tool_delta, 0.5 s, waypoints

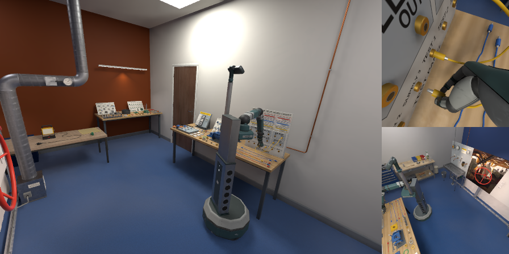R 999 843 2071, -8 71 70, 44 66 -61, 4, tips 16 33 124, 16 58 125, 6 45 63. Base. Camera 1711, 2 28 96, 100 -5 0

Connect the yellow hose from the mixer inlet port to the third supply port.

R512498506500500498496t500508498i501492497m500500500 B500500500
